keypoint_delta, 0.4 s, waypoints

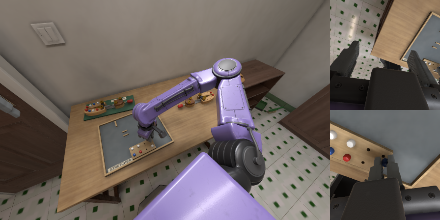R -80 540 274, 0 100 0, 42 0 91, 12. L -533 277 198, 0 100 0, 78 0 63, 94. Base. Head -39 49. Camera 593, 0 75 66, 100 0 0

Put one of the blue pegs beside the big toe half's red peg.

R577453574505501510494501488 L501500500 B500500500 E503500
